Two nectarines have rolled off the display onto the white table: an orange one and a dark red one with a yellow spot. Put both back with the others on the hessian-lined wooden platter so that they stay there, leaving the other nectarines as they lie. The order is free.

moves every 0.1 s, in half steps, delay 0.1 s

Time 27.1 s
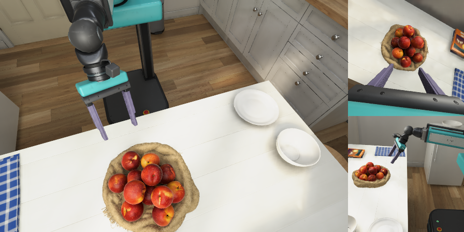C557 R459631323517588456421486440089e443571378

done
